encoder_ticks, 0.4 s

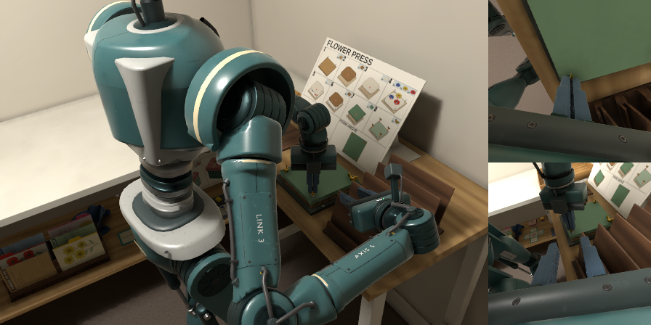R joints -39 34 33 120 -68 79 -82, 267 -278 184, 31 87 -38, 94 -33 1, 32. L joints 60 -2 -94 87 -119 85 139, 325 -102 66, -1 -1 -100, 74 -68 0, 2. Torso joints 487. Base. Camera -291 -699 793, 45 66 -60, 79 -61 -9
1602,2440,2420,3410,1274,2946,1110,32,2729,2026,976,3039,689,3019,3627,2,487,0,0,2048

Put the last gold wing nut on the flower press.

1603,2440,2419,3409,1275,2946,1110,32,2719,2023,968,3024,681,3007,3620,0,487,0,0,2048
